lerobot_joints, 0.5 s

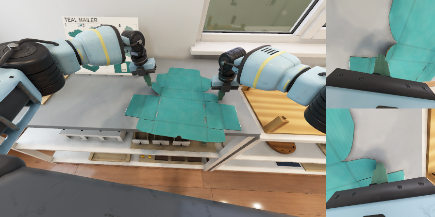R joints 120 18 -105 51 -89 83 -145, 665 -217 13, -1 -15 -99, 0 -99 15, 0. L joints 123 21 -101 55 -72 75 -148, 666 153 59, 1 -22 -98, 1 -98 22, 0. Torso joints 358. Base. Head 9 52. Camera 204 12 453, 61 9 -78, 15 -99 0
{"right_j1.pos": 119.8, "right_j2.pos": 17.6, "right_j3.pos": -104.6, "right_j4.pos": 51.5, "right_j5.pos": -88.5, "right_j6.pos": 83.3, "right_j7.pos": -145.5, "right_grip.pos": 0, "left_j1.pos": 123.0, "left_j2.pos": 20.9, "left_j3.pos": -101.5, "left_j4.pos": 55.3, "left_j5.pos": -71.5, "left_j6.pos": 75.2, "left_j7.pos": -147.6, "left_grip.pos": 0, "t1.pos": 358.4, "forward.pos": 0.0, "left.pos": 0.0, "turn_left.pos": 0.0, "pan.pos": 8.6, "tilt.pos": 51.6}

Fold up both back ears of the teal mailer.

{"right_j1.pos": 119.6, "right_j2.pos": 17.2, "right_j3.pos": -104.3, "right_j4.pos": 51.3, "right_j5.pos": -88.1, "right_j6.pos": 83.1, "right_j7.pos": -145.7, "right_grip.pos": 0, "left_j1.pos": 120.0, "left_j2.pos": 10.2, "left_j3.pos": -101.1, "left_j4.pos": 47.8, "left_j5.pos": -72.5, "left_j6.pos": 73.9, "left_j7.pos": -144.5, "left_grip.pos": 0, "t1.pos": 358.2, "forward.pos": 0.0, "left.pos": 0.0, "turn_left.pos": 0.0, "pan.pos": 8.7, "tilt.pos": 51.6}
